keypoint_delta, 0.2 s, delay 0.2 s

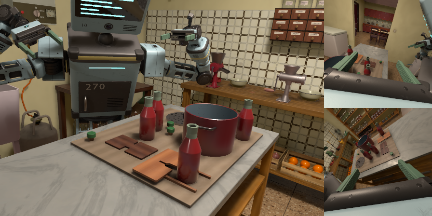R -431 85 946, 80 50 -34, -55 38 -74, 110. L 57 22 1119, -48 14 -86, -87 4 49, 110. Base. Camera 393, 2 30 95, 100 -6 0

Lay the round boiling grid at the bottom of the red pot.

R500500500 L508520480502508500505545509 B500500500
